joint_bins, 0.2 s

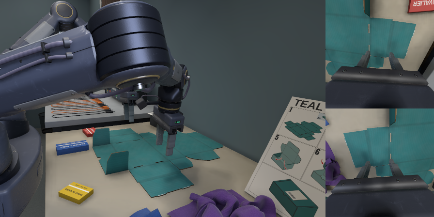R joints 32 60 62 90 -67 75 47, 516 -150 88, 0 12 -99, 0 99 12, 56. L joints 0 41 2 90 -18 51 13, 518 184 89, 0 -12 -99, 0 99 -12, 56. Torso joints 510. Base. Camera 216 -674 350, 47 85 -23, 88 -47 4

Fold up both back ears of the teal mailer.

110 144 117 90 123 135 112 129 126 153 126 91 125 140 127 129 127 128 128 128
